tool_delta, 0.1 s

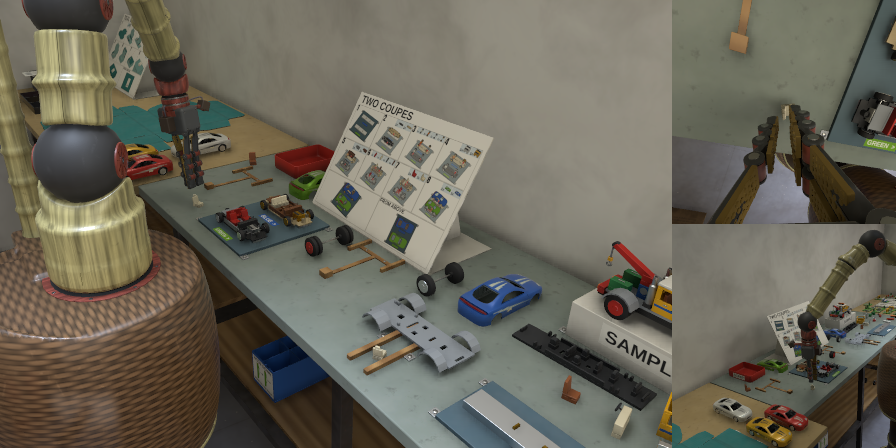R -354 577 1370, 11 99 -9, 80 -15 -58, 13. Base. Camera 647, 0 46 89, 100 -1 0

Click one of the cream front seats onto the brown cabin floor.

R500500506500502497505 B500500500
